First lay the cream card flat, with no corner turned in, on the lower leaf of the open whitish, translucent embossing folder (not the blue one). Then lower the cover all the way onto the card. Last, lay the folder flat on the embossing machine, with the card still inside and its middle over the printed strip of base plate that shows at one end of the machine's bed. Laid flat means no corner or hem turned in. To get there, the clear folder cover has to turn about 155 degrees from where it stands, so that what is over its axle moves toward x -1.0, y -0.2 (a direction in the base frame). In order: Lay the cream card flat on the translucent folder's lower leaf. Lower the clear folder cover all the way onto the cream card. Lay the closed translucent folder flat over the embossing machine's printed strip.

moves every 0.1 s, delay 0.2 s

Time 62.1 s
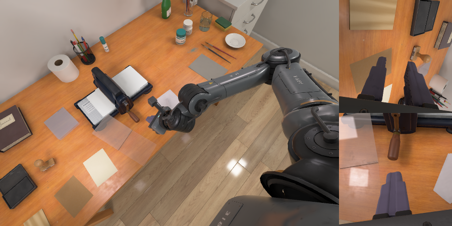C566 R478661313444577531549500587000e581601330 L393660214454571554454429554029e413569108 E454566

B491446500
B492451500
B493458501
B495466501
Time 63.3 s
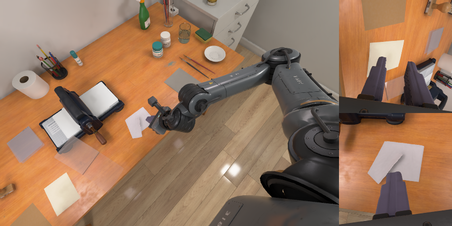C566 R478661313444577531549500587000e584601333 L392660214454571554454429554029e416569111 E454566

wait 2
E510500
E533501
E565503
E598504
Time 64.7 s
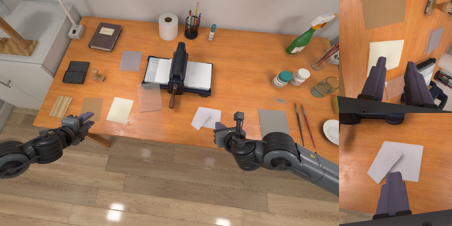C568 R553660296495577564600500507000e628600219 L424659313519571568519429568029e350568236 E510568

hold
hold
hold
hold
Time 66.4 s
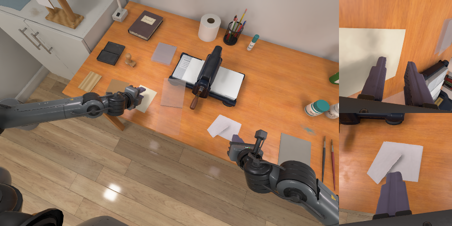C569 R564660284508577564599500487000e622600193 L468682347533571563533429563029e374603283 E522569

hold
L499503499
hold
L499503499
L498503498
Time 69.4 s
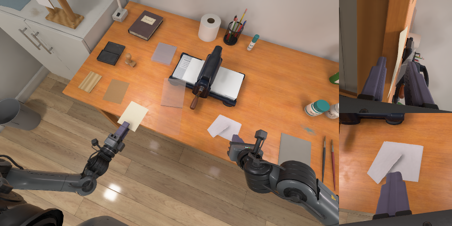C569 R564660284508577564599500487000e622600193 L450689308546517587508401515029e370623250 E522569

hold
L500500500500500500470
hold
hold
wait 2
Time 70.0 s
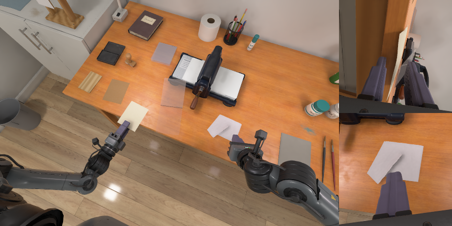C569 R564660284508577564599500487000e622600193 L450689308546517587508402515027e370623250 E522569

hold
L500498500
L500488500
L501475500
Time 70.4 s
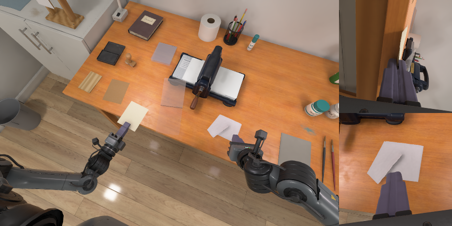C569 R564660284508577564599500487000e622600193 L450689308546517587508401515001e370623250 E522569

L506466500498499501500
L514462500496497502500
L529470500492493503500
L543480500489490503500
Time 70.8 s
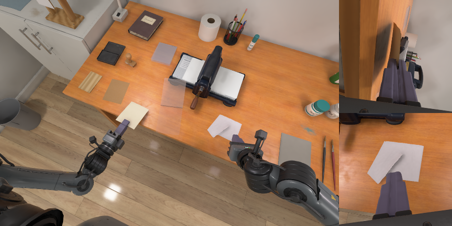C569 R564660284508577564599500487000e622600193 L452678308544520587509402518001e366618252 E522569

L549486499487489503500e537545482
L548488498487489504500e551554466
L545489498487489504500e566555463
L543490498488490504500e580548470
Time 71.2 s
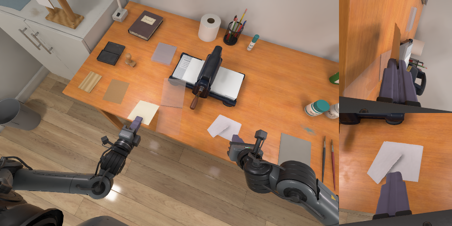C569 R564660284508577564599500487000e622600193 L473668308528539588510408538001e381634244 E522569

L542494499490492504500e584536472
L540500499492494503500e578524467
L534505498494495502500e564512467
L527507498496497501500e548504473
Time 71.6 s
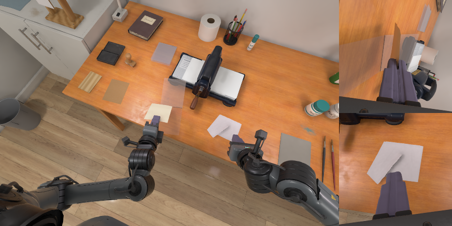C569 R565660284508577564599500487000e622600193 L491665307514554583508416553001e415650230 E522569

L518505499e529501484
L507502500499500500500e511500494
hold
L499500500500500500500
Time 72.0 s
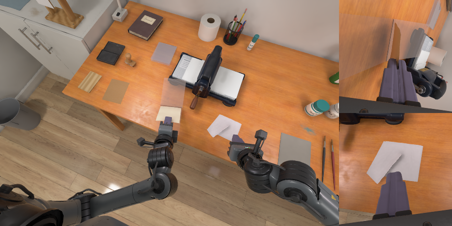C569 R565660284508577564599500487000e622600193 L499667307511557581508418557001e428651223 E522569

hold
hold
L500504500e500499495
L500511499e500498488
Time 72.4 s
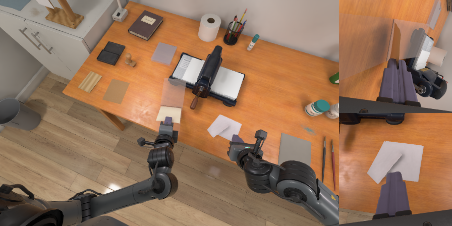C569 R564660284508577564599500487000e622600193 L499668307511557581508418557001e429651223 E522569

L500516496e499498481
L499517492e498497477
L499516490e496496481
L499516491
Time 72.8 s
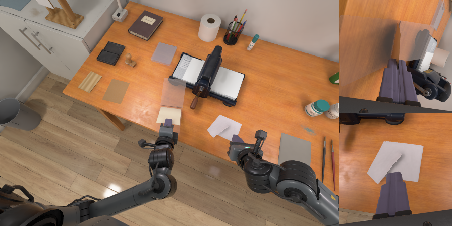C569 R564660284508577564599500487000e622600193 L499673306511557581508418557001e429651218 E522569

L498515493
L499514494
L500510496
L500504498
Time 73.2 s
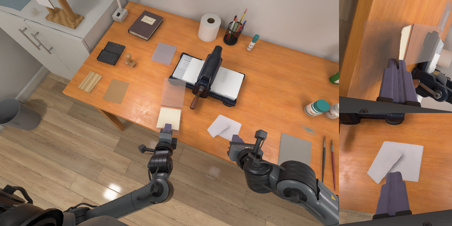C569 R564660284508577564599500487000e622600193 L499680302511557581508418557001e426650213 E522569

hold
hold
L500500500500500500534
hold
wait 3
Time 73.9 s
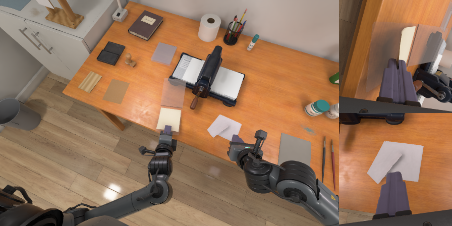C569 R564660284508577564599500487000e622600193 L499681301511557581508418556001e425650212 E522569

hold
hold
hold
L499500499
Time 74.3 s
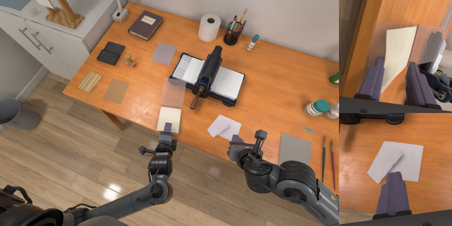C569 R564660284508577564599500487000e622600193 L499681301511557581508418557035e425650212 E522569

L498500491
L496499485500501500500
L492496486501506501500
L487491492503512503500
L483488498504516503500
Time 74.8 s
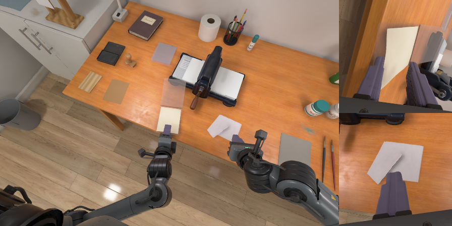C569 R564660284508577564599500487000e622600193 L498681298512557581508418557035e424649210 E522569

L483486502504517503500
L484487503504517503500
L486488506504518503500
L489491513504518503500
